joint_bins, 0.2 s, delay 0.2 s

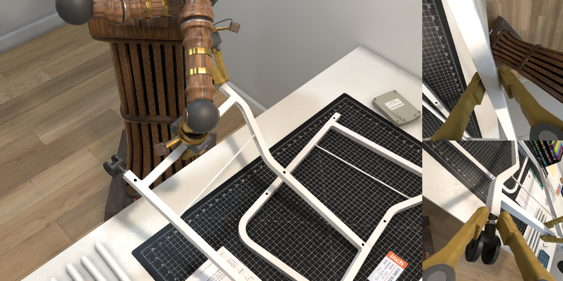R joints 91 -19 79 100 43 78 53, 343 244 1014, 58 39 -72, 81 -36 46, 14. L joints 107 -10 -17 49 35 -81 134, 561 157 976, -32 -25 -91, -52 -76 39, 18. Torso joints 460. Camera 1299 252 1878, -65 -2 -76, -5 100 1

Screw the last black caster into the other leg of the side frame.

112 145 144 130 135 114 148 24 128 128 128 127 128 128 128 1 128
